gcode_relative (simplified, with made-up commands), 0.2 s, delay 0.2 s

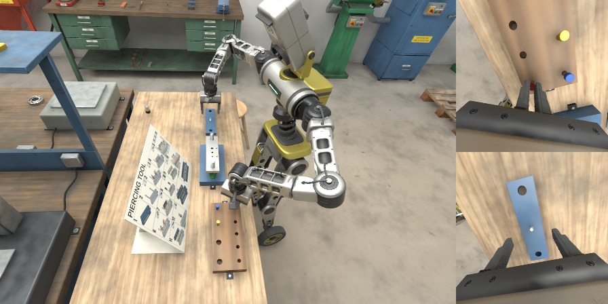R 303 -292 79, 0 0 -100, 97 -26 0, 79. L 369 300 56, 0 -1 -100, 71 -71 0, 11. Base. Camera 607 769 921, -26 -64 -73, -95 32 5

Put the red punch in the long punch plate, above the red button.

T2 G91 G1 X0.0 Y0.0 Z14.0 A0.0 B0.0 C0.0 S0.0
